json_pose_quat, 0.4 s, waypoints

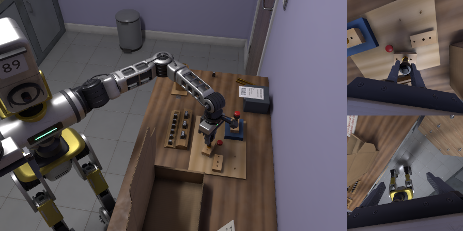R 374 -152 449, 0 0 -100, 0 -100 0, 110. L 381 517 83, 0 1 -100, 16 -99 -1, 27. Base. Camera 876 -105 1057, -52 45 -73, 66 75 0
{"right": {"position": [0.374, -0.152, 0.449], "rotation": [0.000, -1.000, 0.000, 0.000], "gripper": 0.110}, "left": {"position": [0.381, 0.517, 0.083], "rotation": [0.003, -0.997, -0.082, 0.000], "gripper": 0.027}, "base": [0.000, 0.000, 0.000]}

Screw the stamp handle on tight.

{"right": {"position": [0.374, -0.151, 0.449]}, "left": {"position": [0.381, 0.517, 0.080], "rotation": [0.003, -0.996, -0.094, 0.001], "gripper": 0.040}, "base": [0.000, 0.000, -0.001]}
